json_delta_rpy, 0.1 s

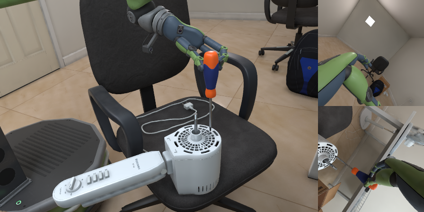R 57 -777 777, -78 -60 -16, 62 -75 -24, 20, tips 27 49 145, 24 87 145, 6 82 147. L 533 -87 1014, 38 -88 -27, -92 -36 -12, 118, tips 15 27 141, 23 -110 144, 6 -110 144. Camera -432 -980 987, 72 47 -52, 50 -86 -10

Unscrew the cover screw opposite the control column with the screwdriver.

{"right": {"position": {"x": -0.2, "y": 0.3, "z": -1.4}, "rotation": {"roll": 0.1, "pitch": -0.3, "yaw": 0.0}, "grip": 0.05}}
